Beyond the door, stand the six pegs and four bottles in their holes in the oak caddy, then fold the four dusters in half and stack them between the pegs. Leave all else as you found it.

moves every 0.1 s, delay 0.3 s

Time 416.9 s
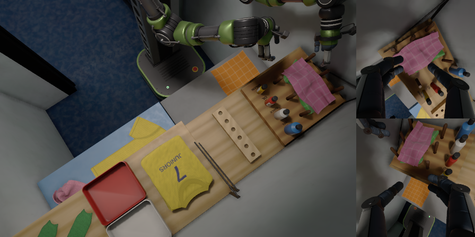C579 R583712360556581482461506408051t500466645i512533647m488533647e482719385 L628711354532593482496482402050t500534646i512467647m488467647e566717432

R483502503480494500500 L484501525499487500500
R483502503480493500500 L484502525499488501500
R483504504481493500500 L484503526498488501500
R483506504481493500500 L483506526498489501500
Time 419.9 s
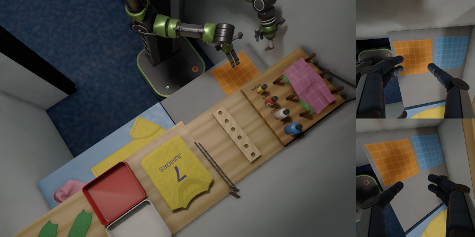C579 R559774377544585471529456415051t500466645i512533647m488533647e457729401 L599774398515599494541488410050t500534646i512467646m488467647e523728480

L500500500
R500500501
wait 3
R499500500 L499500501
R499504500e500505500 L499504500e501505500
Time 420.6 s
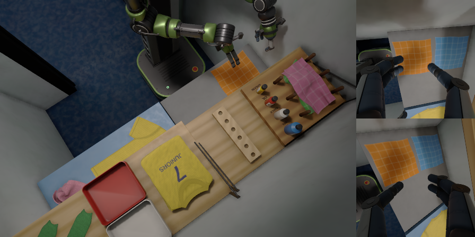C579 R559774377544585471529456415051t500466645i512533647m488533647e457729401 L599774398515599493541488410050t500534646i512467646m488467647e523728480

R499511500e500512500 L499511500e501512500
R499519500e499520500 L499519500e501520500
R499525500e499525500 L499525501e500525500
R499531500e499527500 L499531501e500527500
R499532501e499528500 L499532501e500527500
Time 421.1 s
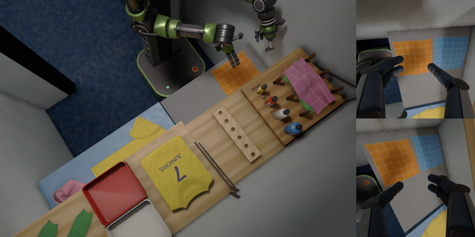C579 R559776377544585471529456415051t500466645i512533647m488533647e457732401 L599776398515599493541488410050t500534646i512467646m488467647e523731480

R499530501e499527500 L499530501e500527500
R499527501e499527500 L499527500e500527500
R499527501e499527500 L499526500e500527500
R499526500e499527500 L499525500e501527500
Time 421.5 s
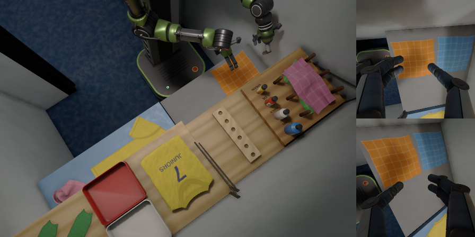C579 R559786377544585471529456415051t500466645i512533647m488533647e457740401 L599786398515599494541488410050t500534646i512467646m488467647e523740480

R499526500e500527500 L499526500e500527500
R499526500e500527500 L499526501e500527500
R499525501e500527500 L499526501e500527500
R499525501e500527500 L499525501e500527500
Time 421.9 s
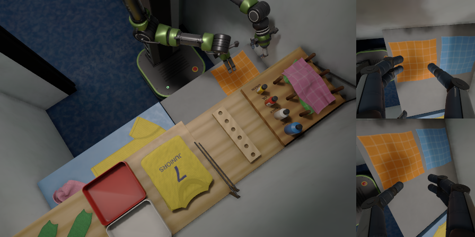C579 R559795377544585471529456415051t500466645i512533647m488533647e457749401 L599795398515599494541488410050t500534646i512467646m488467647e523749480

R499525501e500527500 L499525500e501527500
R499527500e500527500 L499526500e501527500
R499527500e500527500 L499527500e501527500
R499527500e500527500 L500527500e500527500
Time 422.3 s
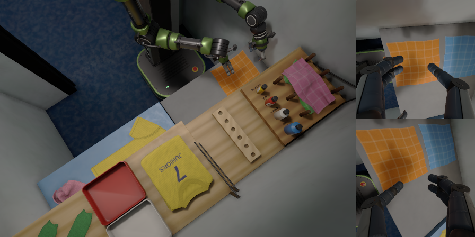C579 R559804377544585471529456415051t500466645i512533647m488533647e457758401 L599804398515599493541488410050t500534646i512467646m488467647e523758480

R499526500e500527500 L500526501e500527500
R499524501e500527500 L499524501e500527500
R499521501e500527500 L499520501e500527500
R499515501e501522500 L499515500e501522500
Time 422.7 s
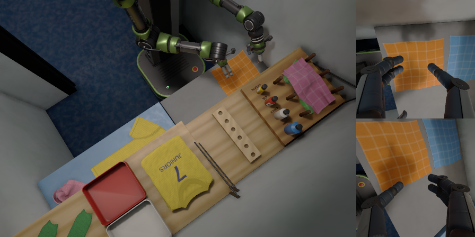C579 R559813377544585471529456415051t500466645i512533647m488533647e457767401 L599813398515599493541488410050t500534646i512467646m488467647e523767480

hold
hold
hold
R500501500
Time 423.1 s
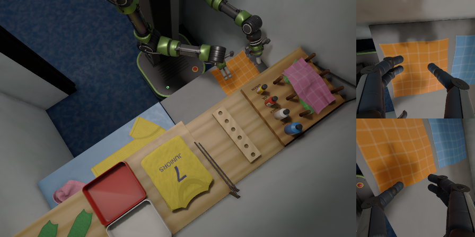C579 R559820377544585471529456415051t500466645i512533647m488533647e457775401 L599820398515599493541488410050t500534646i512467646m488467647e523774480

R501503499501500501500 L500503500
R503507497502499504500 L501507499501500501500
R505513495504499507500 L503513498502500503500
R507518493506498510500 L504518496502499504500
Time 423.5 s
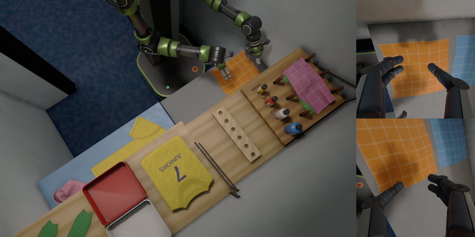C579 R559820377544585471529456415051t500466645i512533647m488533647e457775401 L599820398515599493541488410050t500534646i512467646m488467647e523774479

R508521492507498511500 L505521495502499504500
R508522491507498512500 L505522495502499504500
R508522491506498512500 L505521496502500504500
R509522492507498512500 L505521496502500504500
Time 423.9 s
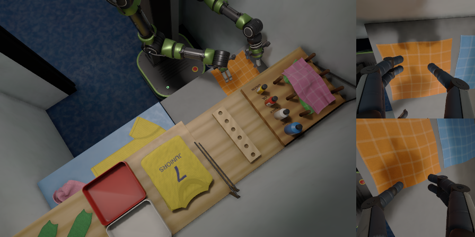C579 R562826375536590477534464413051t500466645i512533647m488533647e465773398 L600826397511599496542491410050t500534646i512467646m488467647e526775477

R509522492507498512500 L505521496502499504500
R508521492507498512500 L505521495502499504500
R507520492507498512500 L504520496502499504500
R506518493507499512500 L503519496501500504500
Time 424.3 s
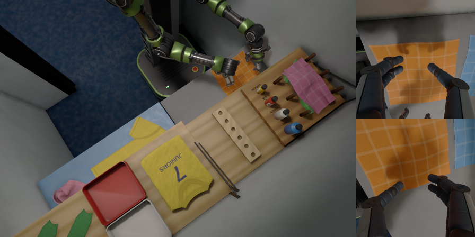C579 R564834373524596485541476412051t500466645i512533647m488533647e477769394 L602833396507600498543496410050t500534646i512467646m488467647e529775473

R505515494508499511500 L502517498
R504513495508500511500 L501515498500500502500
R502510496507500509500 L500512499
R501507497505500507500 L500509499500500501500
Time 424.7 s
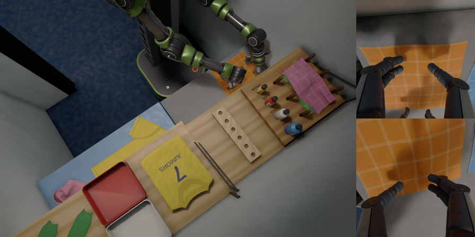C579 R567840370510599493544489411051t500466645i512533647m488533647e490762388 L604840394502600500543499410050t500534646i512467646m488467647e533776470

R500504499503500504500
R499501500
hold
hold
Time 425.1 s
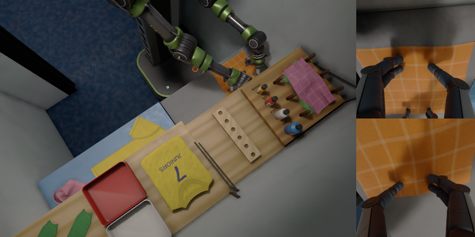C579 R568843369501600500545499411051t500466645i512533647m488533647e501753383 L604843394501600500543500410050t500534646i512467646m488467647e534776469

L499500500
R499501500 L499502500
R499503500 L499504500
R499505500 L499505500
R499505501 L499506501
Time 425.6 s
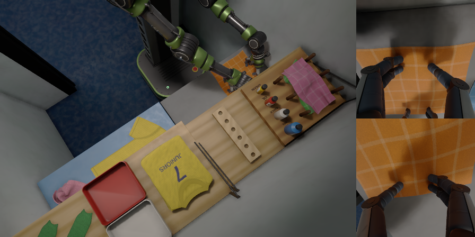C579 R567844369501600500545500411051t500466645i512533647m488533647e501753382 L604844394500600500543500410050t500534646i512467646m488467647e534776469

R499506501
R498505501 L499505501
R498504501 L499504500
hold
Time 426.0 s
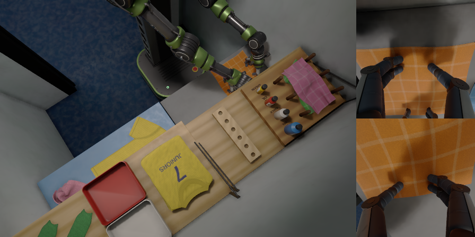C579 R568844369501600499545499411050t500466645i512532646m488532646e503751382 L604844394501600500543500410050t500534646i512467646m488467646e534776468

Li500500501
Rm500502501
Ri500502501
Lt500501500
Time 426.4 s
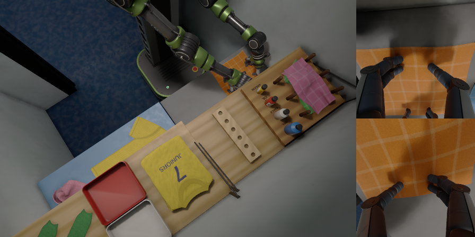C579 R568844369501600499545499411050t500466645i512532646m488532646e502752382 L604844394501600500543500410050t500534645i512467646m488467646e534776468

Rt500501501
Li500501501
Lm500501501
Rm500502501
R499504501
R499503501
Ri500502500 L499504501
hold
R498504501m500503501 Li500501500
hold
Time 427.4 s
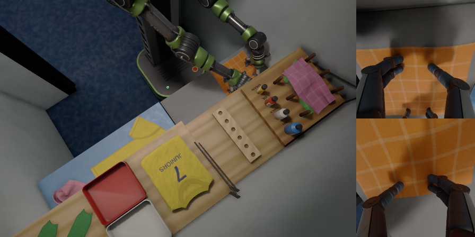C579 R568844369501600500545499411050t500466646i512533647m488533647e503752382 L604844394500600501543501410050t500534645i512467647m488467647e534776468

Rt500500499
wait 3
R498503501500499500500i500502501 L499503500500500500500
hold
R498504501499500499500 L499504500501500500500
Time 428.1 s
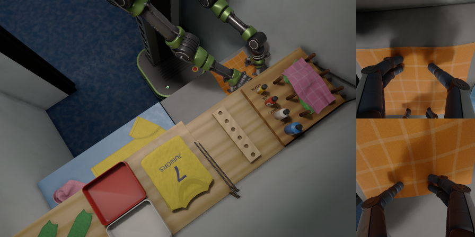C579 R568844369501600499545499411050t500466645i512533646m488533646e502752382 L604844394500600501544500410050t500534645i512467647m488467647e534776468

Rt500499501 Lm500501500
Rm500504501
R499504501
hold
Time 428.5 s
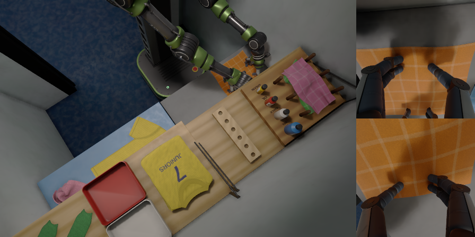C579 R568844369502600498545497411050t500467645i512533647m488533647e501753383 L604844394500600501544501410050t500534645i512467647m488467647e535776468

hold
R499504501500500500500t500504501i500495500m500496500 Lt500496501i500505500m500505500
Rm500495500 Lt500495500
Rt500505500i500494500m500495500
Rt500506500i500494500m500494500 Lt500495500i500506500m500506500
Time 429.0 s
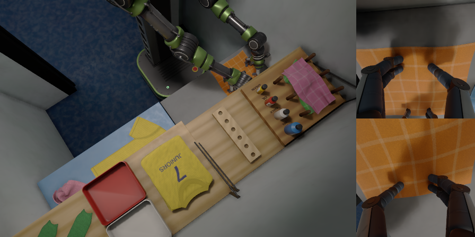C579 R567844369501600498545498411049t500467645i512533647m488533647e501753383 L604844394500600501544501410049t500534645i512467647m488467647e535776468

Ri500494500m500494500 Lt500499500
Ri500494499 L498504502500500501500
Ri500493499m500494499 Lt500499500i500506500m500502500
Rt500506499i500493499m500494499 Lt500499500i500506500
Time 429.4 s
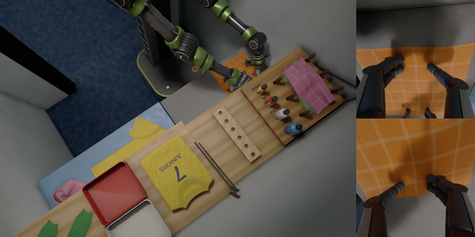C579 R568844369501600499545498411045t500468646i512530647m488529647e502753382 L604844394500600501544501410046t500533646i512470647m488469647e535776468

Ri500495500 Li500507499
Rt500506500i500495500m500494500 Lt500492498i500507498m500507498
Ri500495500 Lt500483495i500514496m500513496
Ri500495500m500498500 L499504501t500476493i500518495m500518495
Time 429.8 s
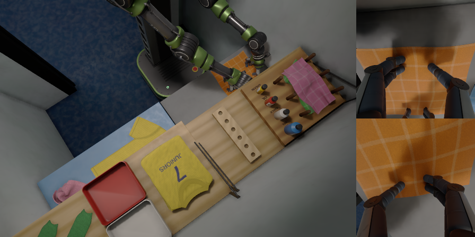C579 R567844369501600499545499411038t500469646i512522647m488526647e502752382 L604844394500600501544501410046t500534646i512471647m488470647e535776468

Rt500502499i500495500m500499499 L499503501t500480494i500516496m500515496
Ri500495500 Lt500487496i500514496m500511497
Ri500495500 Lt500492498i500511497m500509498
Rt500501500i500495500 Lt500494499m500507499
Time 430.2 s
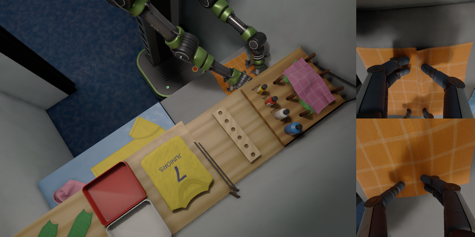C579 R568844369501600499545499411036t500469646i512517647m488526647e502753383 L604845394500600501544501410009t500513640i512486643m488487643e535776468

R498504501t500501500i500498500m500501500 Lt500494499i500507499m500506499
Rt500509498i500494498m500495499 Li500507499m500506499
Rt500517496i500488495m500488497 Lt500493498i500508498m500507498
Rt500523493i500483493m500484495 Lt500492497i500508497m500508498
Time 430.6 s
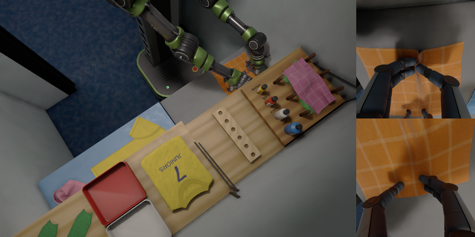C579 R568844369501600499545498411036t500467646i512515647m488525646e501753383 L604845394500600501544501410000t500508639i512493642m488493642e535776468

Rt500519494i500485494m500485496 Lt500491497i500508497
Rt500512496i500489497m500487497 Li500509497
Rt500507498i500492498m500490498 Lm500508497
Rt500507498i500491497m500492498 Lt500490496i500510496
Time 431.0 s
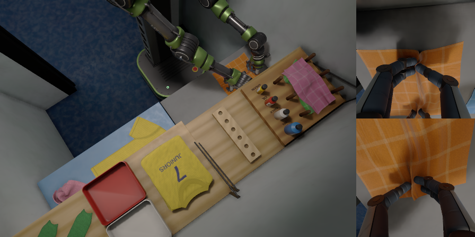C579 R568845369501600498545498411002t500488640i512501641m488512643e501753383 L604845394500600501544501410000t500508640i512494643m488494643e535776468

Rt500509498i500490497m500493499 Lm500509497
Rt500509497i500489496 Li500510496
Rt500510496m500495498
Rt500511496i500488495m500494498 Lt500489495m500509496
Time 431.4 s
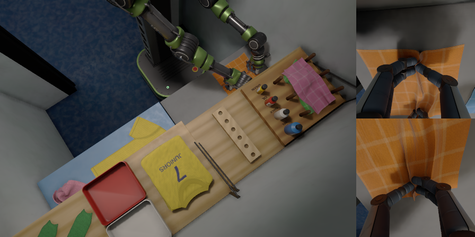C579 R568845369501600498545498411000t500489641i512500643m488505642e501753383 L604845394500600501544501410000t500508641i512494644m488494644e535776468

Li500510496
Ri500487495m500494498
Rt500512495m500493497 L499502501
Ri500487494 Lm500510496
Rt500513494i500486494 Li500510495
hold
Rm500493497
R498503501
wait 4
R498501501499500499500 L499501501
R498499502497499497500 L499499501500500499500
R497496502495499495500 L498496501
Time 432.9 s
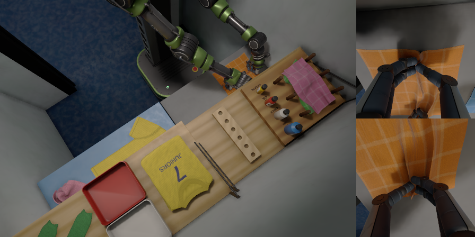C579 R568845369502600498545498411000t500488642i512499645m488502643e501753383 L604845394500600501544501410000t500508641i512495644m488495644e535776468

R496492502494499493500t500514494 L498492501499500498500t500488495
R496489502493500491500 L498489501499500498500
R496486502493500490500i500486493 L498487502499500497500i500511496
R496484502493501490500m500493497 L497485502499500497500i500511495
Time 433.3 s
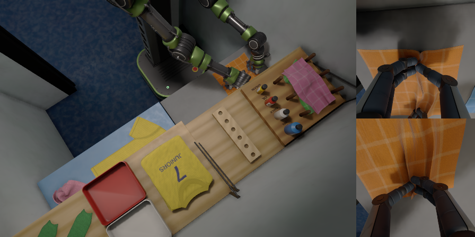C579 R567844369506600494545492411000t500489642i512499645m488502643e495758386 L604844394500600501544500410000t500508641i512495644m488496644e534776469

R496483502494501490500 L497484502499500496500m500510495
R496482503494502489500 L497482502498501496500t500488494i500512495
R496482503495502489500t500515493 L497481502498501496500
R495481503495502489500 L496481502498501496500
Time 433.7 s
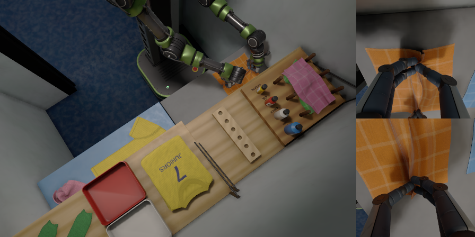C579 R567839370517598487543480412000t500489643i512499645m488502643e485765390 L604839395504600500544498410000t500507642i512495644m488495644e532776471

R495481503495502489500 L496481502
R495481503495502490500i500485492 L497481502499501496500
R496481503495502490500 L497481502499501496500
R496481502495501491500 L497481502498501496500
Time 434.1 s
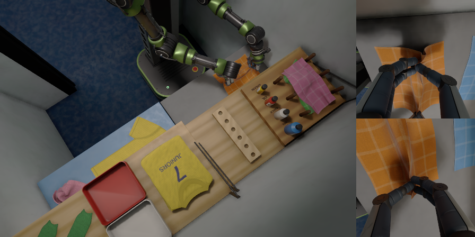C579 R566833370529594481538470413000t500489643i512499645m488502643e475770394 L603833395508600497542494410000t500507642i512496645m488496644e529775473

R496481502495501491500 L496480502498500497500
R495480503496502493500 L496480503498500497500
R496480503497502493500 L496480503498500497500
R495480503497502494500 L496480503498501496500
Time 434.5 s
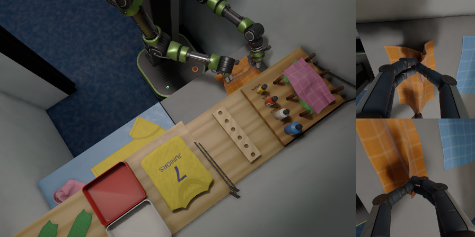C579 R565827371538589475533462414000t500489643i512499645m488502643e468772397 L602827395512599495541491409000t500507642i512496645m488496644e527775475

R496480503497501493500 L496479503497501496500
R495480504497501494500 L496480503498501496500
R496479504497502494500 L496480503498500497500
R496480503497502494500 L496480503498500497500
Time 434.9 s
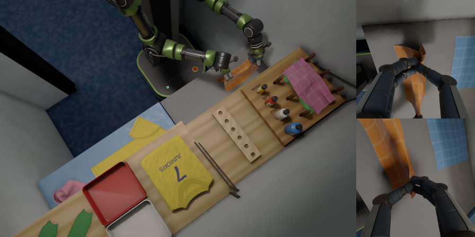C579 R564820372544585471528456415000t500489643i512499645m488502643e462774399 L601820396516598493540487409000t500507642i512496645m488496644e525775478

R496480503497502494500 L496479503497501497500
R496480503497501493500 L496479503498501496500
R495480503497501494500 L496480503498501496500
R496482503497501494500 L496483502498500497500
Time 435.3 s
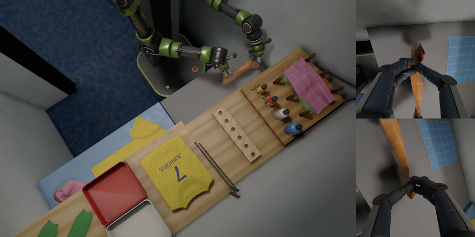C579 R563813373549581468524452416000t500489643i512499645m488502643e458775401 L600814397520598490540483410000t500507642i512496645m488496644e523774480

R497486502498501496500 L497486502498500498500
hold
R499496501
hold
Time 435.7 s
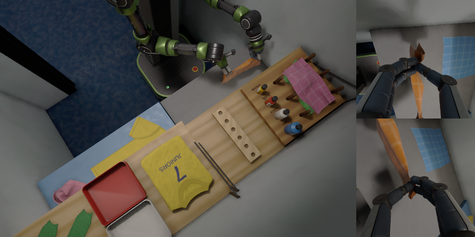C579 R562807373554576465519448417000t500489643i512499645m488502643e454775402 L599808398523597488538479410000t500507642i512496645m488496644e521774482

hold
hold
R499499500 L499498501
R499496500e500497500 L499496501e500497500
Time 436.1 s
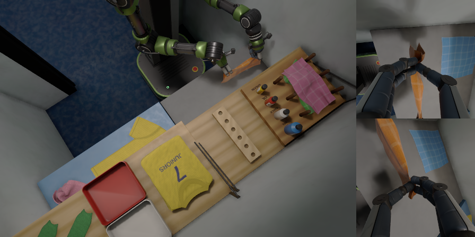C579 R562806374554576464519448417000t500489643i512499645m488502643e454775402 L599807398524596487538479410000t500507642i512496645m488496644e521774482

R499490500e500492500 L499490501e500492500
R499483501e499484500 L499484500e500484500
R499476501e500478500 L499477500e500478500
R499470501e500474500 L499470500e501474499
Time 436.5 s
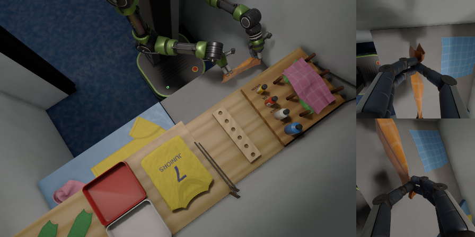C579 R562805373554576464519448417000t500489643i512499645m488502643e454774402 L599806398524596487538479410000t500507642i512496645m488496644e521773482

R499466500e501473500 L499466501e501473499
R499468500e501473500 L499467501e501473499
R499470500e500473500 L499470501e501473499
R499472500e500473500 L499472500e501473500
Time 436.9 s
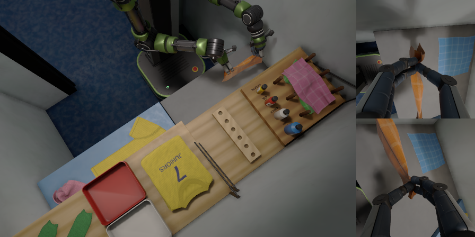C579 R562797374554576464519448417000t500489643i512499645m488502643e454767402 L599797398524596487538479410000t500507642i512496645m488496644e521765482

R499473501e500473500 L499473500e500473500
R499473501e500473500 L499473500e500473500
R499472501e500473500 L499472501e500473500
R499473500e500473500 L499473501e500473500
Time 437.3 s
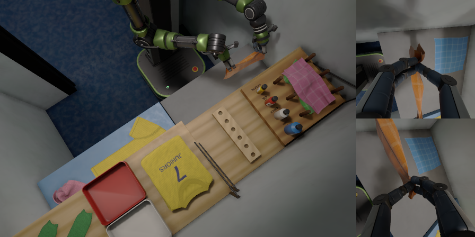C579 R562787373554576464519448417000t500489643i512499645m488502643e455758402 L599788398524596487538479410000t500507642i512496645m488496644e521756482

R499473500e500473500 L499472501e500473500
R499473500e500473500 L499473500e500473500
R499473501e500473500 L499473500e500473500
R499472501e500473500 L499472500e500473500
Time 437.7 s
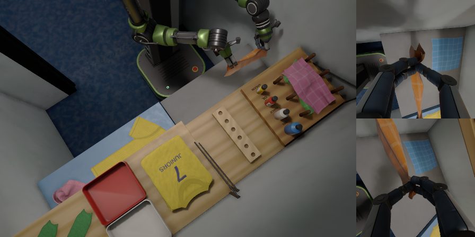C579 R562778373554576464519448417000t500489643i512499645m488502643e455749402 L599779398524596487538479410000t500507642i512496645m488496644e521747482

R499472501e500473500 L499472501e500473500
R499472500e500473500 L499472501e500473500
R499473500e500473500 L499473501e500473500
R499474500e499473500 L499474501e500473500
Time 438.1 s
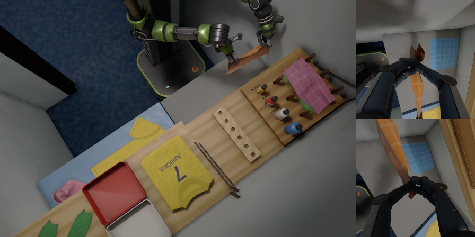C579 R562769374554576464519448417000t500489643i512499645m488502643e455740402 L599770398524596487538479410000t500507642i512496645m488496644e521738482

R499478501e498473501 L499478500e499473501
R499484501e498478501 L499484500e499478501
hold
hold
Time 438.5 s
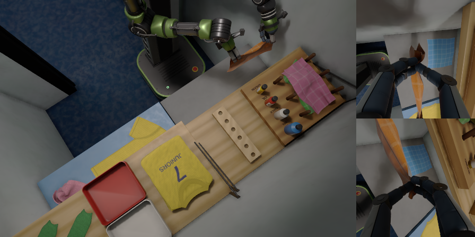C579 R562761373554576464519448417000t500489643i512499645m488502643e454731402 L599762398524596487538479410000t500507642i512496645m488496644e521730482

hold
R499498500 L499497501
R500492499500501498500 L500492499499500498500
R500484497500501496500 L501484497498501497500
R501474495499502494500 L502474494496501495500
